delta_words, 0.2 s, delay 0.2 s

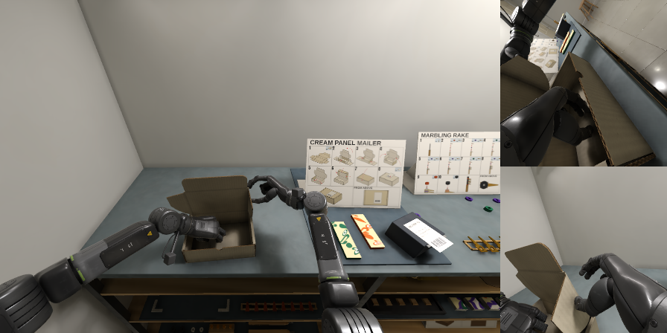R 6 474 512, -89 46 5, -15 -38 91, 42, tips 11 19 123, 24 76 125, 6 77 125, -10 41 66, -22 39 59. L -141 630 431, 2 94 35, -100 5 -9, 25, tips 15 -27 124, 24 -66 125, 6 -66 125, -10 -40 66, -22 -39 60. Base. Head 0 35. Camera 650, 0 57 82, 100 0 0

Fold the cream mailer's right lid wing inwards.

R left 36 up 1 near 2 tipaway 0 open 5t508494501i500500500m500500500r500500499l500499500 L left 1 down 11 near 1 tipleft 1 open 9t499500500i502484502m500500500r500499500l501500500 B500500500
